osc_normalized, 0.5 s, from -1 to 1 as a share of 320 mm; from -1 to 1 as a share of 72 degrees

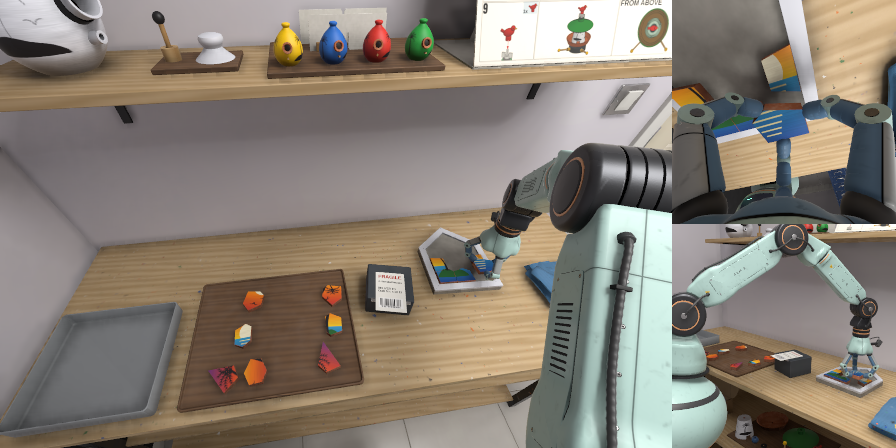R 475 -292 58, -2 0 -100, -78 -63 2, 47, tips 0 -34 135, 26 15 133, -27 15 132. Base. Head -8 45. Camera 54 198 717, 70 -10 -71, -14 -99 0

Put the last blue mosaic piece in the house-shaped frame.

[0.003, -0.004, -0.040, 0.000, 0.000, 0.000, 0.55, 0.000, 0.000, 0.000, 0.000, 0.000, 0.000, 0.000, 0.000, 0.000, 0.000, 0.000, 0.000, 0.000, 0.000]
